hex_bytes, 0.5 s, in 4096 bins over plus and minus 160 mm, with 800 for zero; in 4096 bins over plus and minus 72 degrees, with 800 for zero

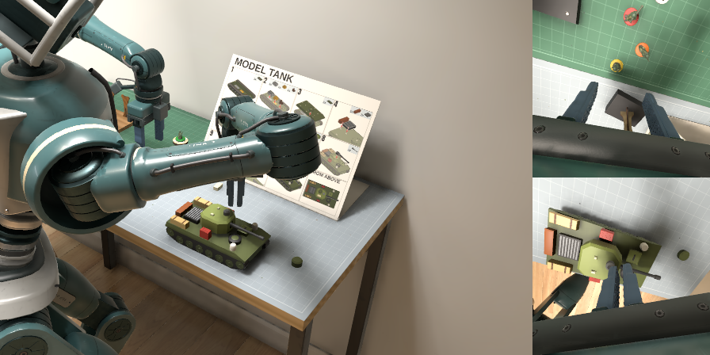R -11 761 1047, 2 100 0, 100 -2 1, 7. L -235 795 1320, -1 100 0, 47 1 88, 64. Base. Camera 888, 4 56 83, 100 -7 0

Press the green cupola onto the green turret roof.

68ACC29EE8067F8543A8C8008008008008008006AD800800800
